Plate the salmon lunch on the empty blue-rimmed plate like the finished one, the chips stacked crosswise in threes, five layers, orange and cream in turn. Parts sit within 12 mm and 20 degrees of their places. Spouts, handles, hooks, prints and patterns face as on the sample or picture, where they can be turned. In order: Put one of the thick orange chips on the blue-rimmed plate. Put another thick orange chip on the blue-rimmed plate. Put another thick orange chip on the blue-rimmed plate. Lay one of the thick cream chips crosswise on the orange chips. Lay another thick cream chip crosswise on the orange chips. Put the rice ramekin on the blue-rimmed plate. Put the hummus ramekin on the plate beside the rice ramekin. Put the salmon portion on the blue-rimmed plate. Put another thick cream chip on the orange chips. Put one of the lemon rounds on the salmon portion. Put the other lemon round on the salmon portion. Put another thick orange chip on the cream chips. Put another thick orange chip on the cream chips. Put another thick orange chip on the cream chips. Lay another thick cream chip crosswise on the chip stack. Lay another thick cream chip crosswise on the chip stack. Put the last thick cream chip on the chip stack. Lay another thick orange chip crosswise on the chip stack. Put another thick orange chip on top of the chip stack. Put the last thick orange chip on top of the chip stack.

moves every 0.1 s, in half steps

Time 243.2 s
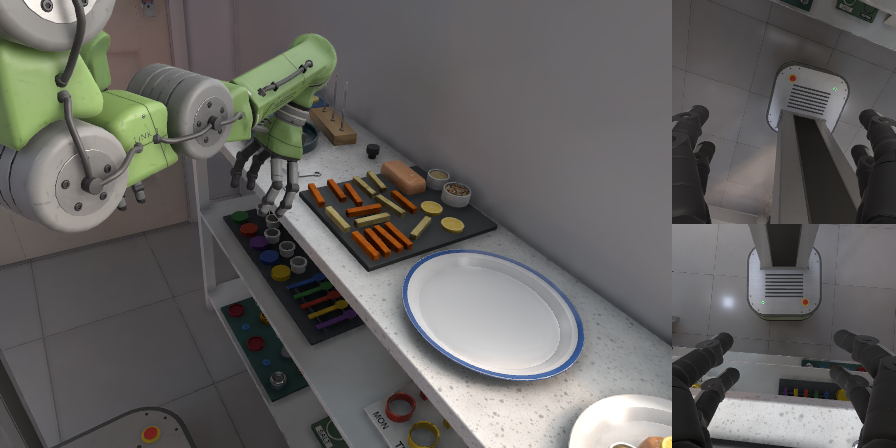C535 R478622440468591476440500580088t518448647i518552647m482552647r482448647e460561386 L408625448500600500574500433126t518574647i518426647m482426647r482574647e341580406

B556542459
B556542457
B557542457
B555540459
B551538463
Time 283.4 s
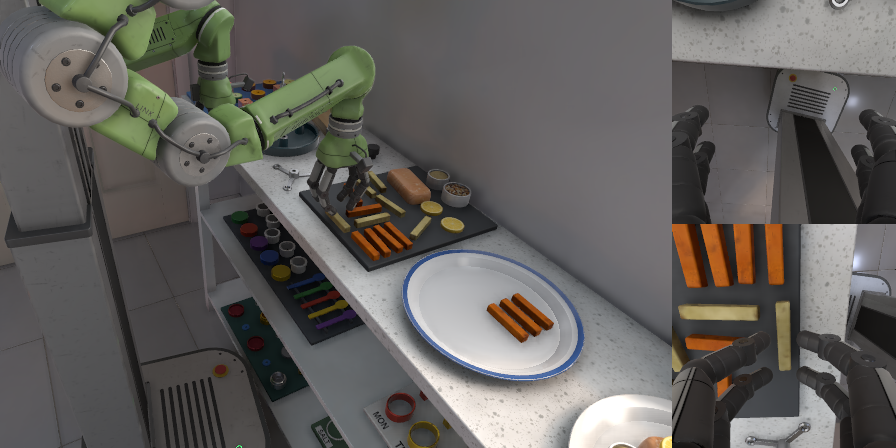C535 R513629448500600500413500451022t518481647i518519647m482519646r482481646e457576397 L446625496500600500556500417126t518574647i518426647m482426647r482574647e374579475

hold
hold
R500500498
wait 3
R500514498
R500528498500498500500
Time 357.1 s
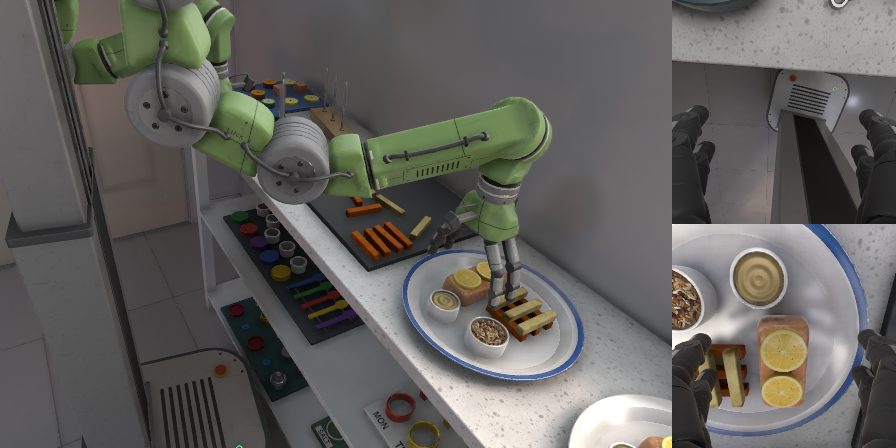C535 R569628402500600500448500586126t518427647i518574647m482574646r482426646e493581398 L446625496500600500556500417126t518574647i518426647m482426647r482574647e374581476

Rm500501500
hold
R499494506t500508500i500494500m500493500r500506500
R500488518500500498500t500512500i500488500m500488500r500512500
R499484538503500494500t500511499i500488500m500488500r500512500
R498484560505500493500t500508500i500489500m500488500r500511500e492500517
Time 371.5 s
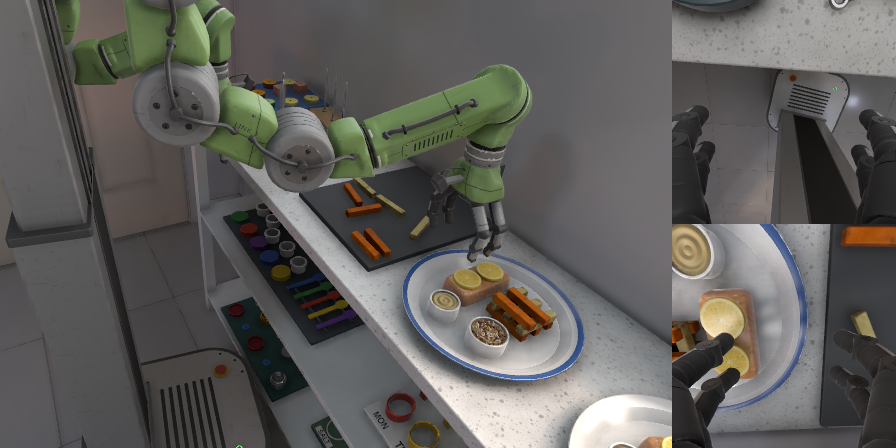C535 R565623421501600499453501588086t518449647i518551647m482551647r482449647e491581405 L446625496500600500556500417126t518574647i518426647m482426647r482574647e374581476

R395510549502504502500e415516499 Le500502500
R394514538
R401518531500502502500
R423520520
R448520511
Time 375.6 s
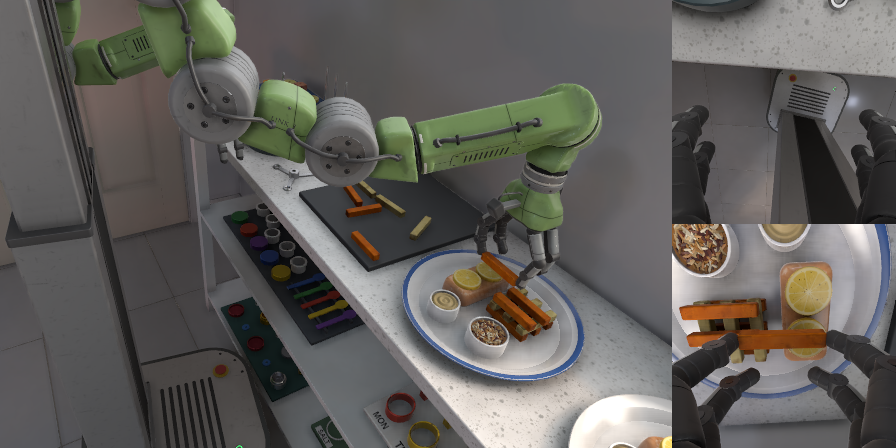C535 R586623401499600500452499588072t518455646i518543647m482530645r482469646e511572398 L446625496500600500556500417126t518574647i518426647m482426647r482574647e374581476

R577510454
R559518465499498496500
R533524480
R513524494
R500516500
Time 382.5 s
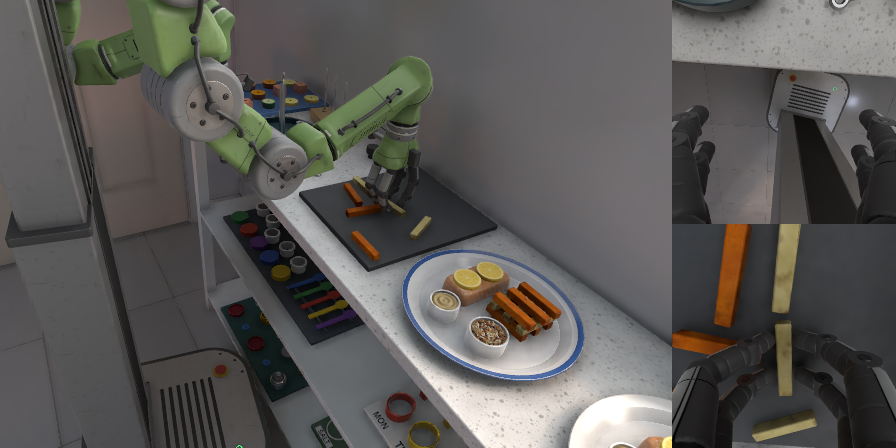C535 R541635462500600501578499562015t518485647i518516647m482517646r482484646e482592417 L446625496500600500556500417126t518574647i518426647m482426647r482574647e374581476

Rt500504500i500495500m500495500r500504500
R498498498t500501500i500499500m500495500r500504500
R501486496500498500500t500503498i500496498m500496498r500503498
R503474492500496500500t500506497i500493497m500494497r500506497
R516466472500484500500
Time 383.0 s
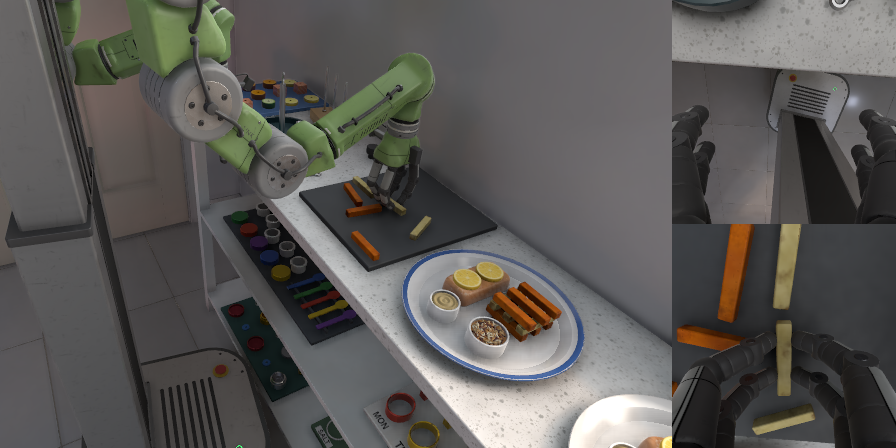C535 R542633462501600501578499563011t518487647i518514647m482513647r482486646e483591417 L446625496500600500556500417126t518574647i518426647m482426647r482574647e374581476

R529468449500472500500t500505498
R539472433500464500500
R544476427500460500500
R544482423498460500500
R544484423498460500500
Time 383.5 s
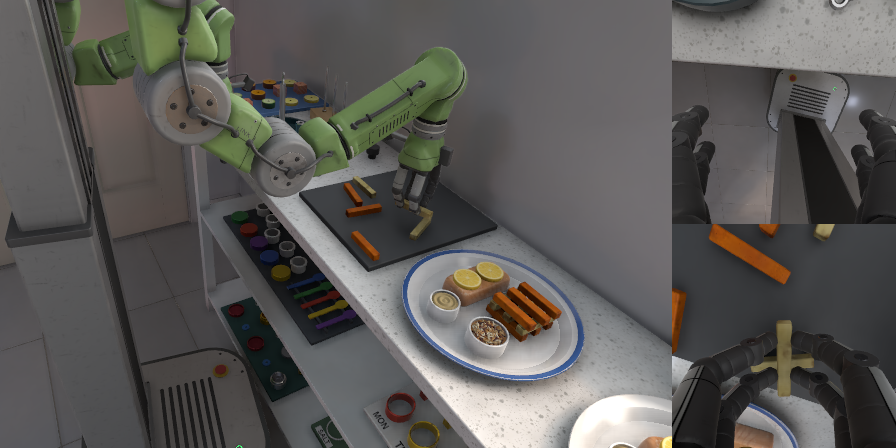C535 R551626446500600501555499584010t518488646i518514646m482513646r482487646e486587412 L446625496500600500556500417126t518574647i518426647m482426647r482574647e374581476

R544486425498458500500
R544488425500458500500
R544490423500460498500
R545490421498460498500
R546490423498460498500
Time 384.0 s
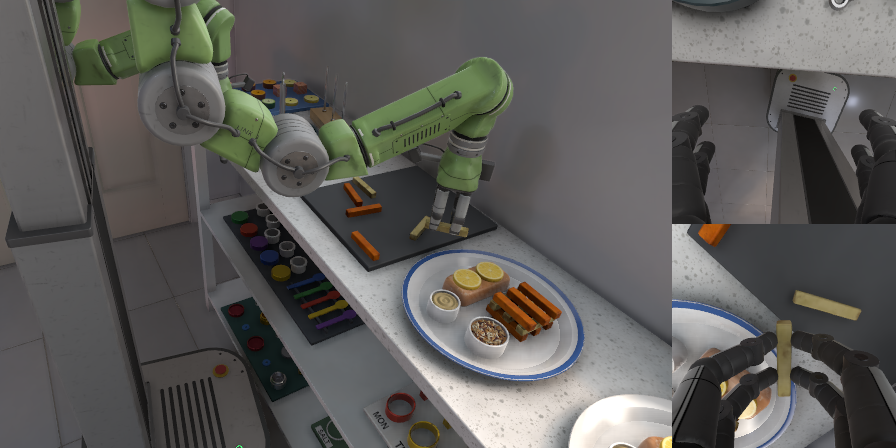C535 R563623426500600501522499598010t518488646i518514646m482513646r482487646e492583406 L446625496500600500556500417126t518574647i518426647m482426647r482574647e374581476

R546490423498458500500
R544492425500458500500
R544492425500460500500
R544494423498460498500
R544494423498460498500
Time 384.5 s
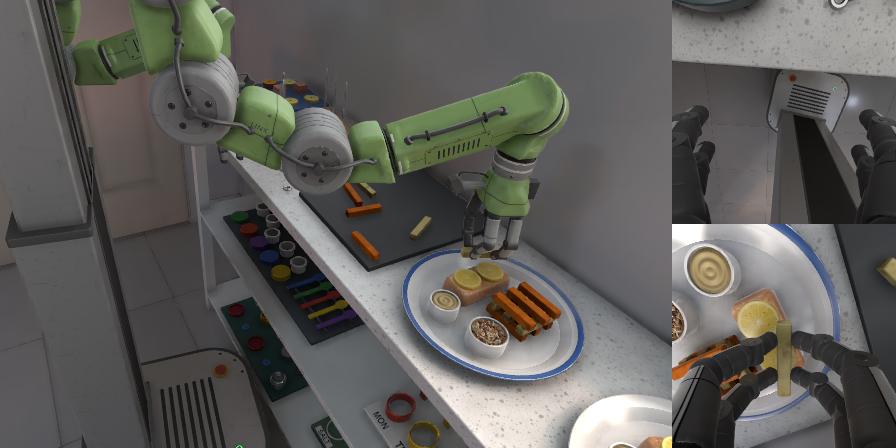C535 R575621407499600501486499599010t518488646i518514646m482513646r482487646e501578400 L446625496500600500556500417126t518574647i518426647m482426647r482574647e374581476

R544498425500460498500
R542498425500460498500
R539502431498464498500
R534504440498468498500
R521512460500480500500
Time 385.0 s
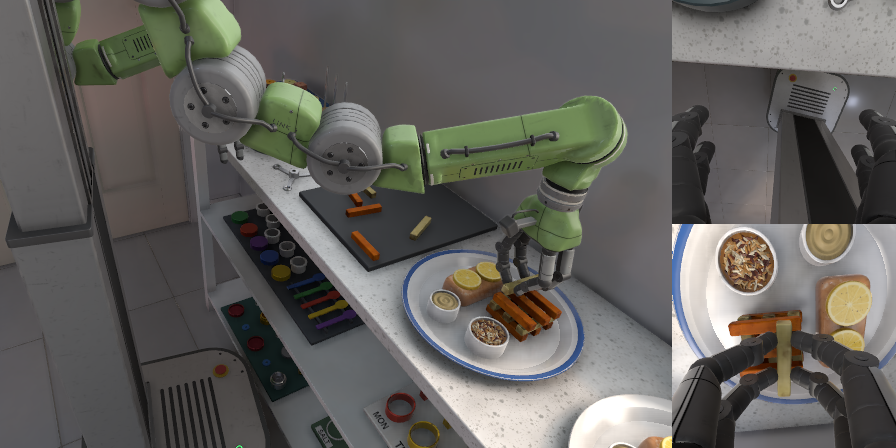C535 R586622389499600501454499589010t518488646i518514646m482513646r482487646e511572393 L446625496500600500556500417126t518574647i518426647m482426647r482574647e374581476

R509516481500492500500
R501512496
R498502500498500498500
hold
hold
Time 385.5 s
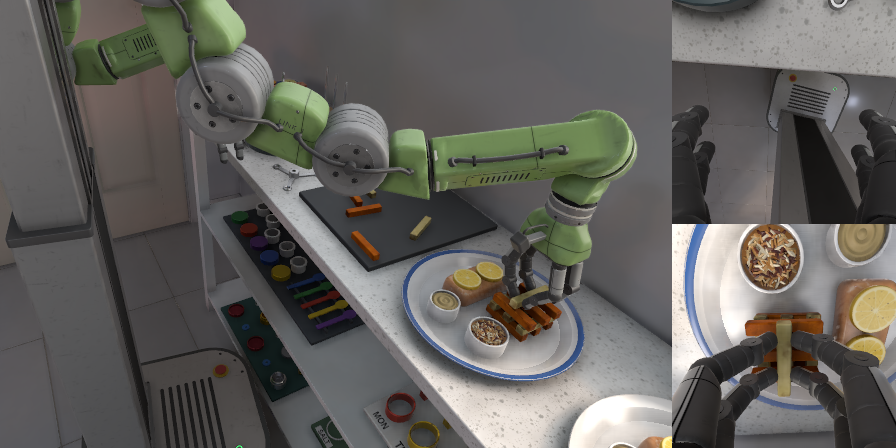C535 R588625386499600500451499587010t518488646i518514646m482513646r482487646e512572392 L446625496500600500556500417126t518574647i518426647m482426647r482574647e374581476

hold
hold
R498498502
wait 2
R498496502
hold
R498498502
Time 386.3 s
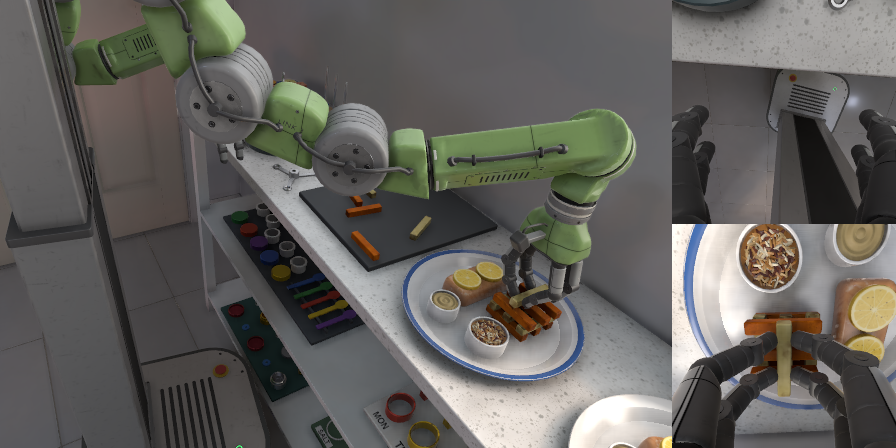C535 R588624386499600500451500587010t518488646i518514646m482513646r482487646e512572392 L446625496500600500556500417126t518574647i518426647m482426647r482574647e374581476

R496502501t500502499i500496498m500497499r500502499
R496508501t501500500i500499500m500499500r500501500
R496510499500500498500t500499500i500501500m500501500r500499500
R498504500t500499500i500502500m500502500r500498500
Rt500498500i500503500m500503500r500498500
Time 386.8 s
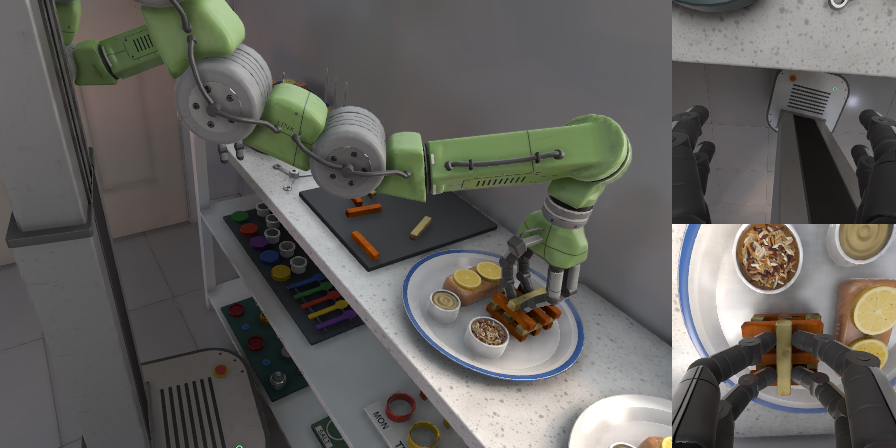C535 R588626386500600500451500587013t519486647i518515647m482514646r482485646e511573392 L446625496500600500556500417126t518574647i518426647m482426647r482574647e374581476

Rt500497500i500503500m500503500r500497500
R496490501t500491500i500508500m500508500r500492500
R496474503t500486500i500513500m500513500r500486500
R485462522t500483500i500517500m500517500r500482500
R469464552t500482500i500518500m500519500r500481500
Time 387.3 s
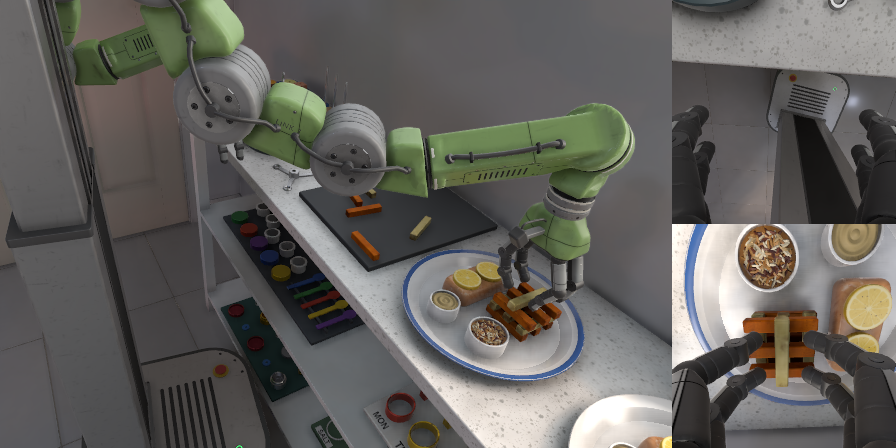C535 R587622388500600500451500587040t519471647i518528647m482527647r482472646e511572393 L446625496500600500556500417126t518574647i518426647m482426647r482574647e374581476

R451472578t500483500i500519500m500519500r500481500
R443482593t500483500i500518500m500519500r500481500
R440494601r500488500
R440502603
R440504603
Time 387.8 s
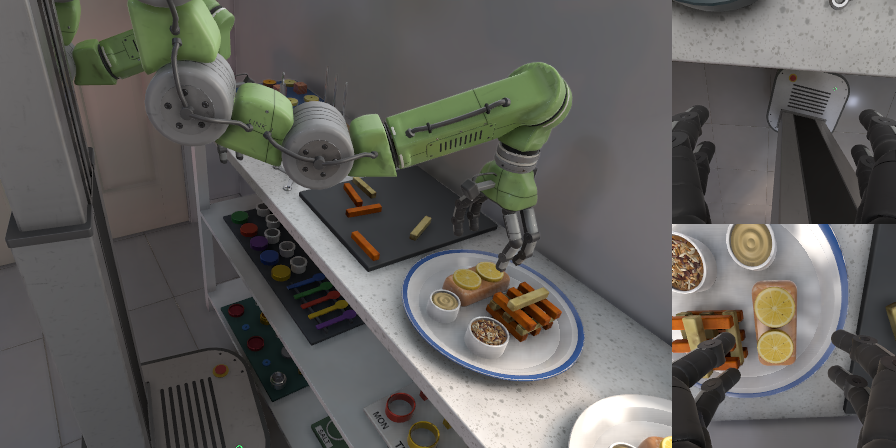C535 R574618411501600500451501587085t519449647i518550647m482550647r482449647e499576402 L446625496500600500556500417126t518574647i518426647m482426647r482574647e374581476

R440506601
R440510601
R440512601
R440512601
R440512599
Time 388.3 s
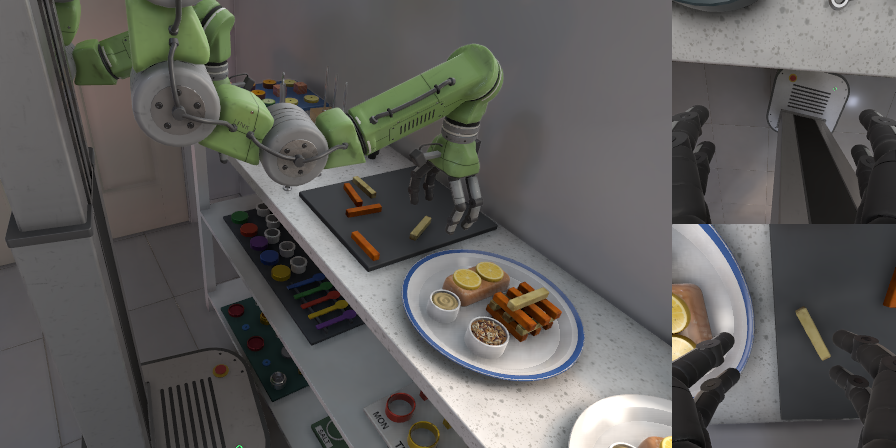C535 R560621434501600500451501587086t519449647i518551647m482551647r482449646e490581410 L446625496500600500556500417126t518574647i518426647m482426647r482574647e374581476

R440514599
R440514599
R443514597
R443514597
R443516597
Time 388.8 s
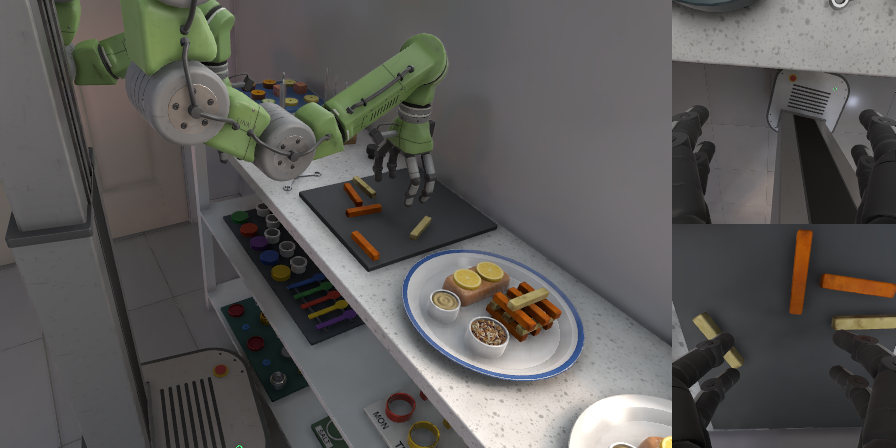C535 R544625462501600500451501587086t519449647i518551647m482551647r482449646e485584418 L446625496500600500556500417126t518574647i518426647m482426647r482574647e374581476

R443516595
R451514578
R464510556
R479506534
hold
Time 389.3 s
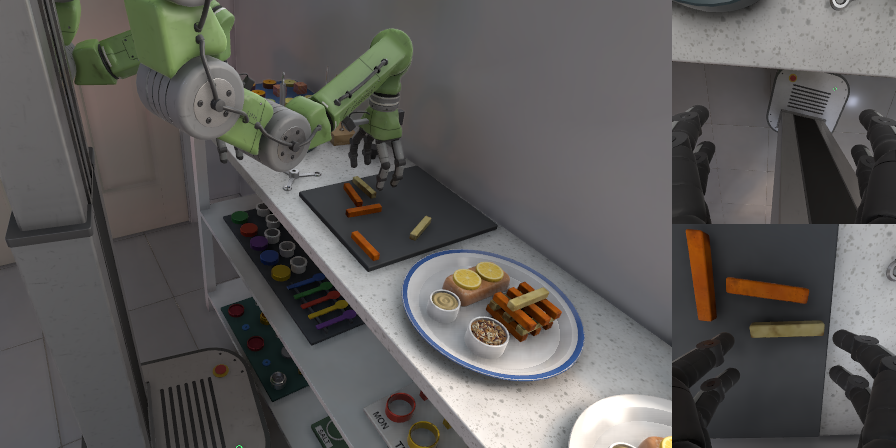C535 R533628481501600500451501587086t519449647i518551647m482551647r482449646e483585426 L446625496500600500556500417126t518574647i518426647m482426647r482574647e374581476

hold
hold
R498498498
hold
R498498498
hold
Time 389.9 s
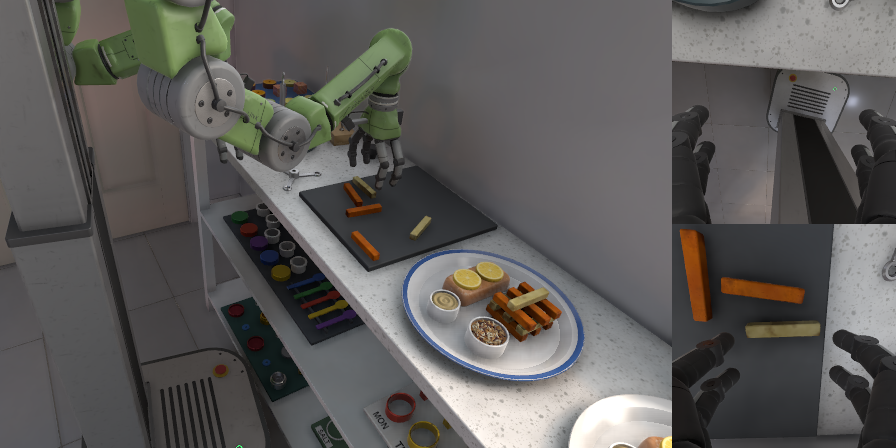C535 R533628481500600500451500587086t519449647i518551647m482551647r482449646e483585426 L446625496500600500556500417126t518574647i518426647m482426647r482574647e374581476

hold
R501514496500498502500
R501530496
R501532496
R500524498
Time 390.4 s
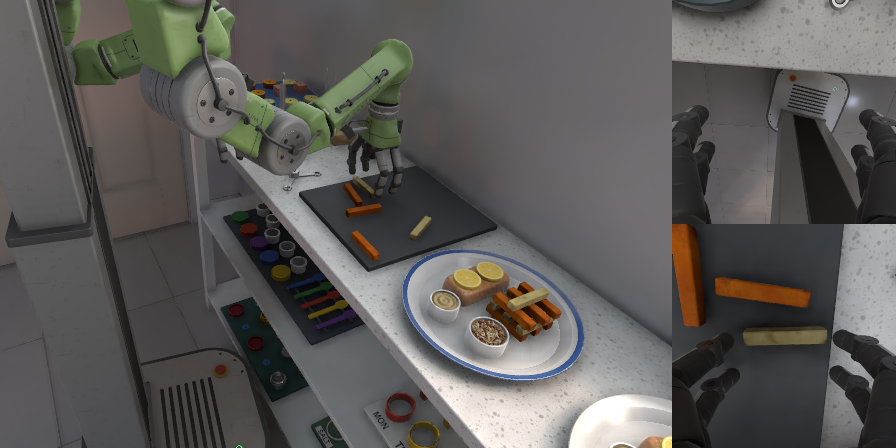C535 R533633481499600500450500587086t519449647i518551647m482551647r482449646e483587425 L446625496500600500556500417126t518574647i518426647m482426647r482574647e374581476

R500514498
hold
hold
hold
R498500500t500507500i500495500m500494500r500506500
R498502500500500498500t500513500i500489500m500489500r500512500
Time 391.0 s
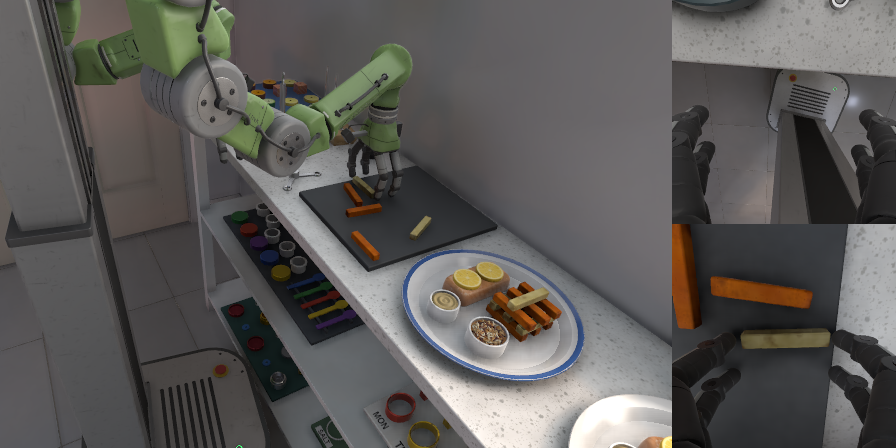C535 R534635481500600500450500587080t519453647i518549647m482548647r482451646e483587425 L446625496500600500556500417126t518574647i518426647m482426647r482574647e374581476

Ri500488500m500488500r500512500
Rt500499500i500497500m500498500r500502500
Rt500500499i500494500m500498500r500501500
hold
Rt500506500i500492500m500495500r500505500
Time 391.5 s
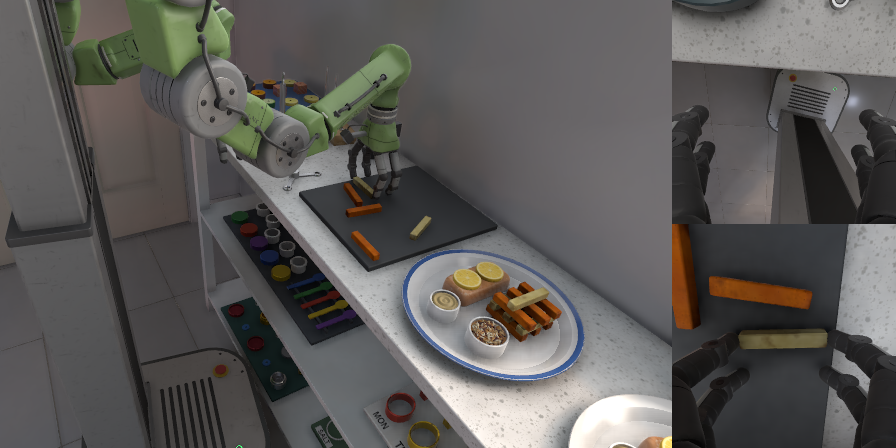C535 R534635481500600500450500587074t519454646i518545647m482541647r482459647e482588425 L446625496500600500556500417126t518574647i518426647m482426647r482574647e374581476

R500498498t500508500m500495500r500506500
R501488494t500508500i500492500m500495500
R506476489500496500500
R518472468500484500500
R531476446500472500500i500491500
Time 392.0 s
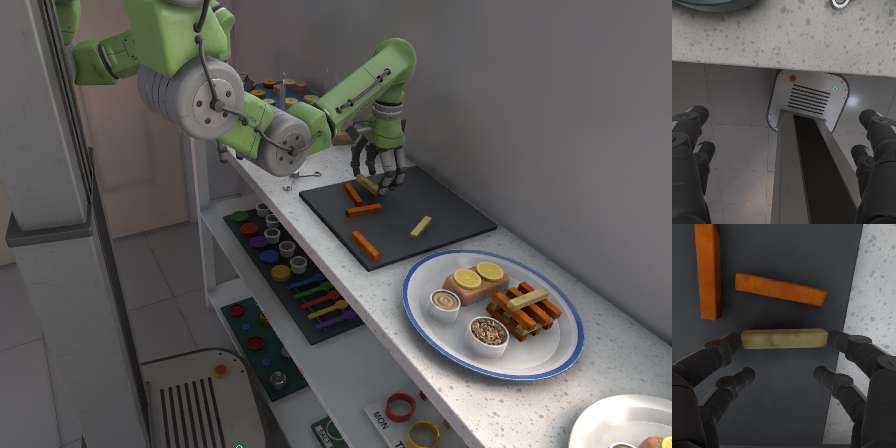C535 R535632478500600500446500584072t519457647i518545647m482536647r482464647e483587424 L446625496500600500556500417126t518574647i518426647m482426647r482574647e374581476

R539480431500464500500
R542482425500460500500
R542486425498460500500
R542488425498460500500
R542488427500458500500
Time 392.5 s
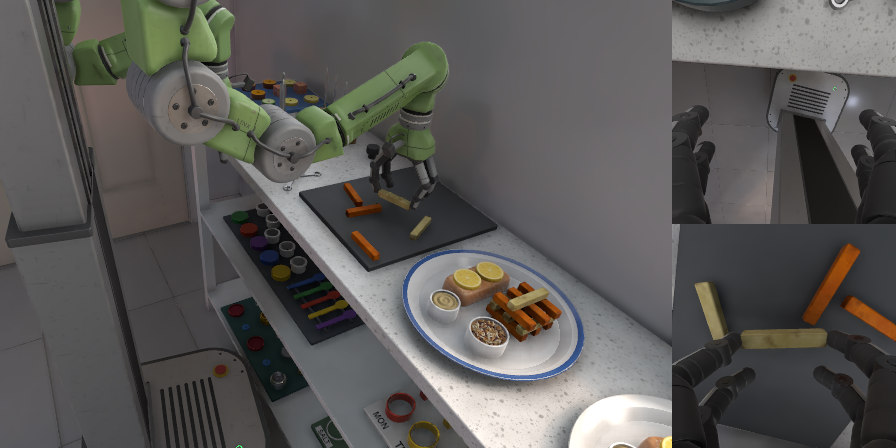C535 R547627458500600500419500558071t519457647i518544647m482536647r482464647e485584417 L446625496500600500556500417126t518574647i518426647m482426647r482574647e374581476

R542488425500458500500
R542488425498460498500
R544488425498460498500
R544488425500460500500
R544490425500458500500
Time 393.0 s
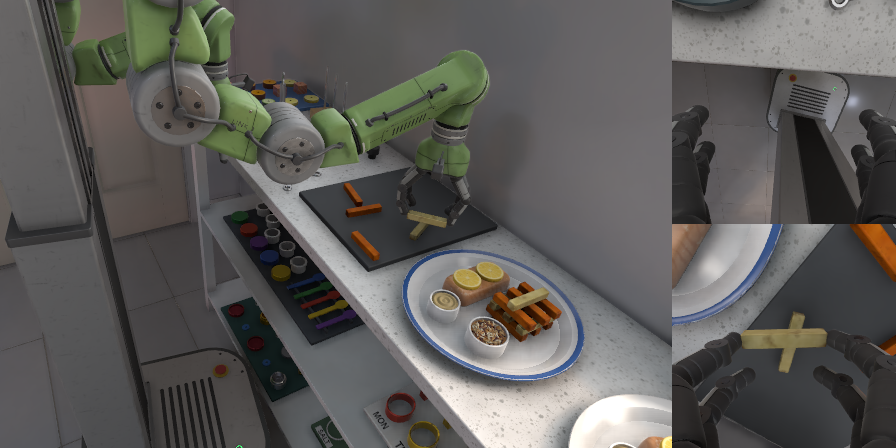C535 R559624439499600501403499526071t519457647i518544647m482536647r482464647e489581411 L446625496500600500556500417126t518574647i518426647m482426647r482574647e374581476

R544490425498458498500
R542490425498460498500
R542490425498460498500
R542492425500460500500
R542494427500460500500
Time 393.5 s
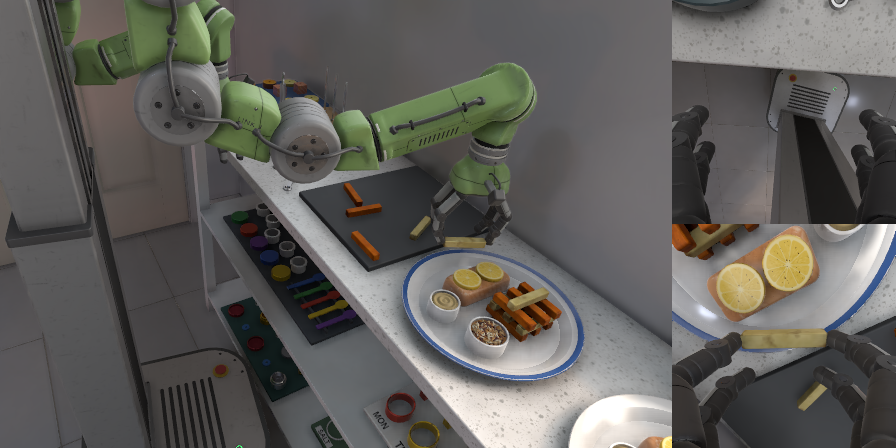C535 R570623419499600501401499490071t519457647i518544647m482536647r482464647e495577405 L446625496500600500556500417126t518574647i518426647m482426647r482574647e374581476

R544492427500460498500
R544494425498460498500
R542496425498460498500
R537498430498462498500
R532500440500466498500
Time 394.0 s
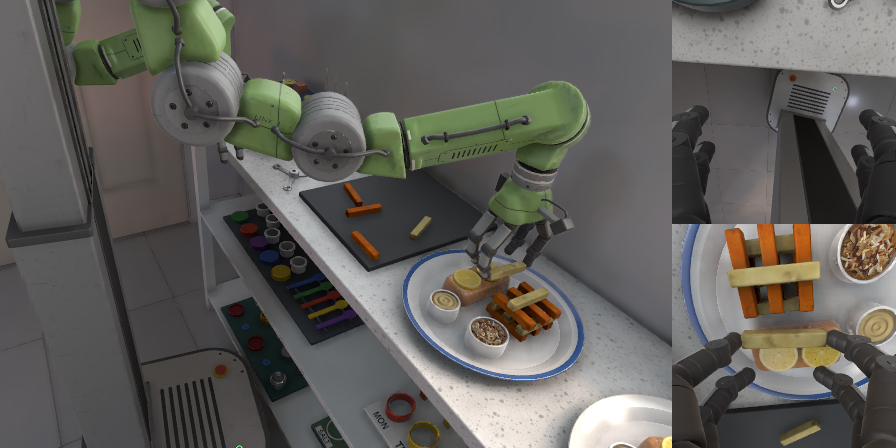C535 R581622401500600500410500456071t519457647i518544647m482536647r482464647e504571399 L446625496500600500556500417126t518574647i518426647m482426647r482574647e374581476

R521510460500480500500
R511516481500492500500
R501512494
hold
R496498501498500498500
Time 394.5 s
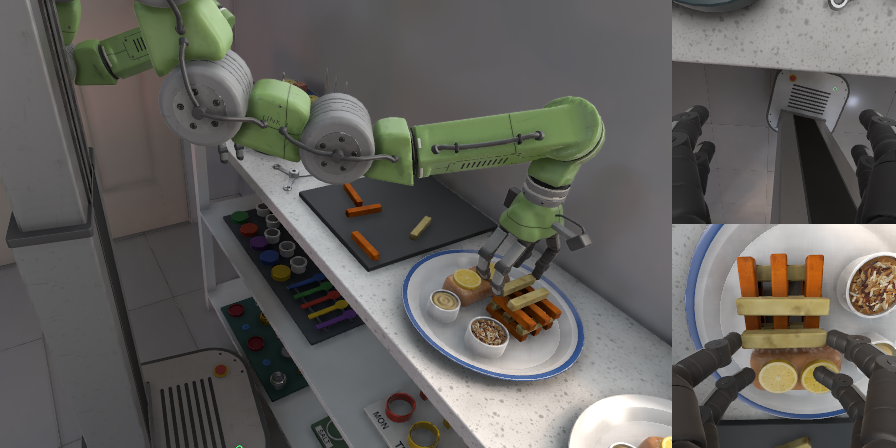C535 R583625397500600501413500451071t519457647i518544647m482536647r482464647e507571397 L446625496500600500556500417126t518574647i518426647m482426647r482574647e374581476

R498498502
hold
Rt500504500i500494500
R498504500t500501500i500498500
R498510500t500499500i500501500m500501500r500499500
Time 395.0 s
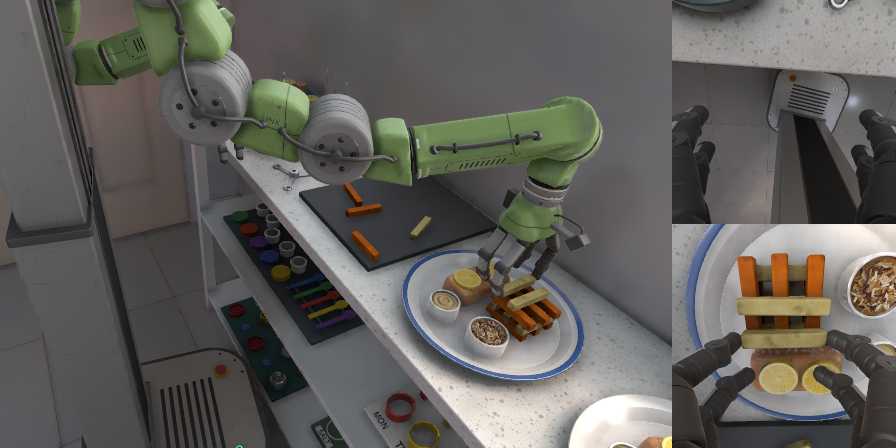C535 R584626397500600500413500450072t519456647i518545647m482536647r482464647e507571397 L446625496500600500556500417126t518574647i518426647m482426647r482574647e374581476

R498508502t500499500i500501500m500502500r500498500
R498502502t500498500i500502500m500503500r500497500
R498498500500500500500t500498500i500502500m500503500r500497500
Rt500494500i500506500m500508500r500492500
R498498500t500492500i500508500m500514500r500487500
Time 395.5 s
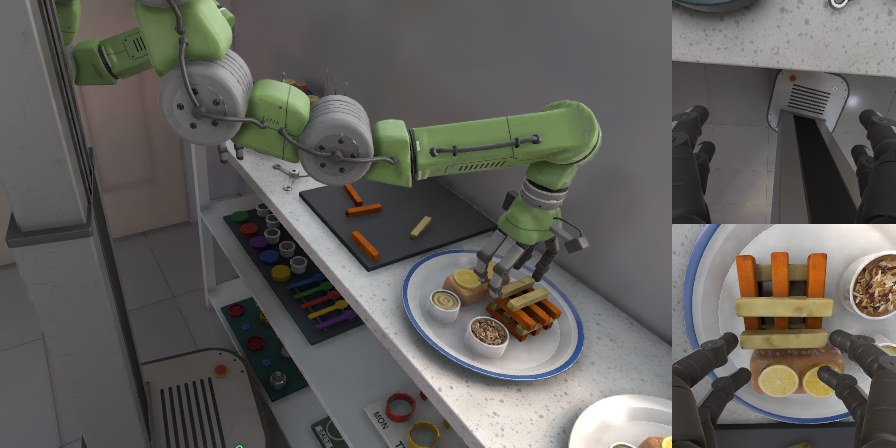C535 R584626397500600500413500451082t519451647i518549647m482541647r482458647e507571397 L446625496500600500556500417126t518574647i518426647m482426647r482574647e374581476

R496496501t500495500i500505500m500512500
R495486505t500499500i500501500
R490474513500496500500
R476478541500488500500
R461490569500478500500
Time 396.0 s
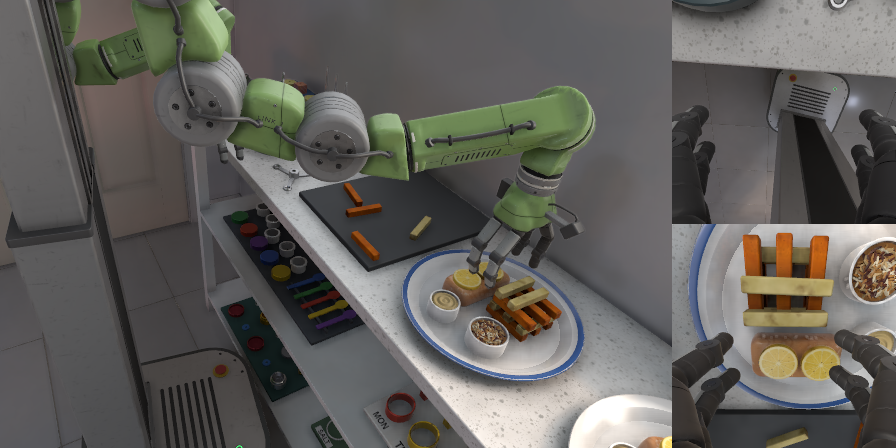C535 R581623403500600500416500446088t519448647i518552647m482551647r482449647e505571398 L446625496500600500556500417126t518574647i518426647m482426647r482574647e374581476

R448504590500470500500
R443508597500466500500
R442514599500466502500i500499499
R445514598502466502500
R447516594502468500500
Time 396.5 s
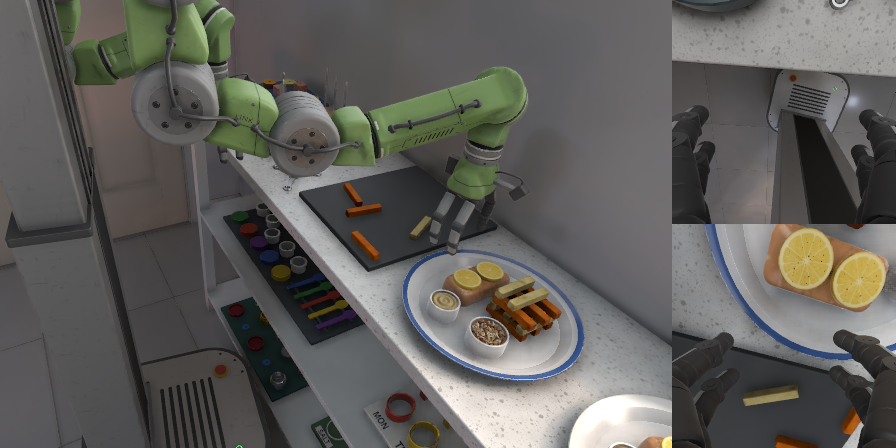C535 R567626427500600500435500424087t519449647i518551646m482551647r482449647e495575406 L446625496500600500556500417126t518574647i518426647m482426647r482574647e374581476

R450516586502470500500
R461512567500478500500
R474508545500486500500
R487504522
hold
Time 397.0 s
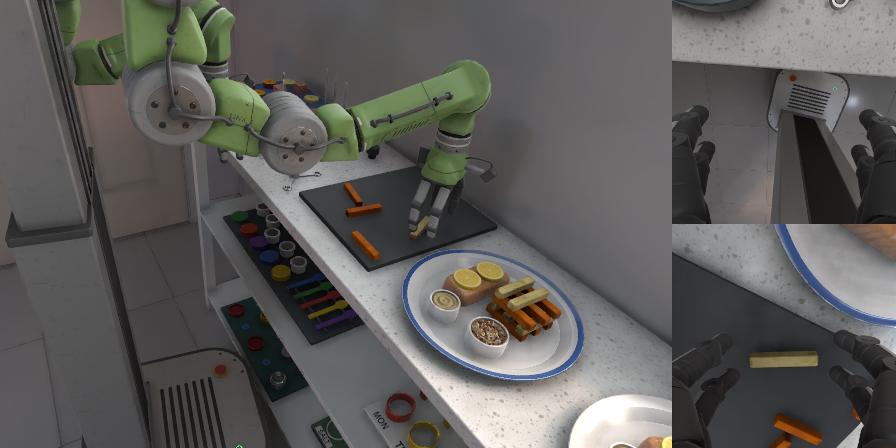C535 R560629441500600499447500415087t519449647i518551646m482551647r482449647e490577411 L446625496500600500556500417126t518574647i518426647m482426647r482574647e374581476

hold
R498498498
R498500498
R498512500502500500500
R498526498
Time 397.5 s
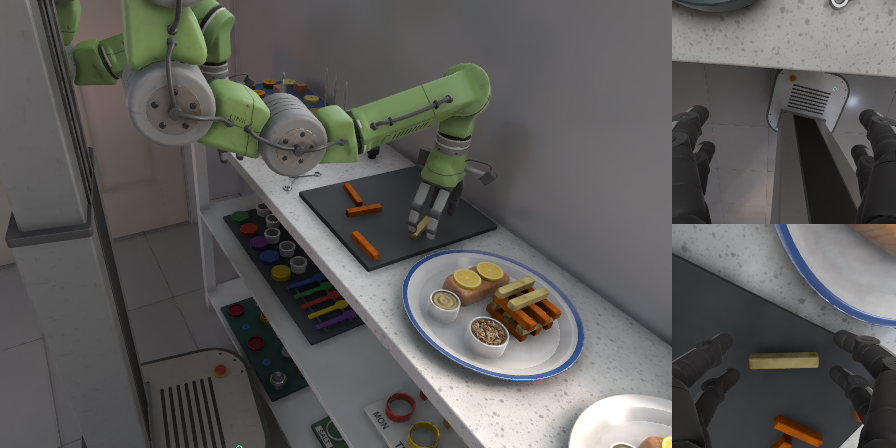C535 R560630440500600500447500415087t519449647i518551646m482551647r482449647e490577411 L446625496500600500556500417126t518574647i518426647m482426647r482574647e374581476

R498530498
R498522498
R498512500500500500500
hold
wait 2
R498502500t500506500i500494500m500495500r500506500
